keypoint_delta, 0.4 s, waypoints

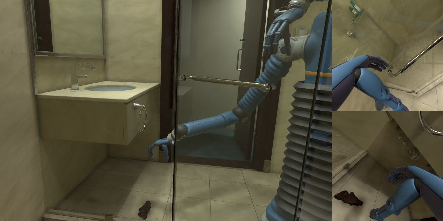R -35 605 1363, -17 98 5, -93 -18 33, 93, tips 15 -13 141, 23 95 142, 6 95 142, -11 96 137. L 403 -42 847, 0 100 0, 81 0 58, 116, tips 15 27 139, 23 -111 142, 6 -111 142, -10 -112 137. Camera 976, 1 21 98, 100 -2 0

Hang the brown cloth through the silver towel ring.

R502599502505500499497499502t500499500i500500500m500500500r500500500 L500498500500500499500499499
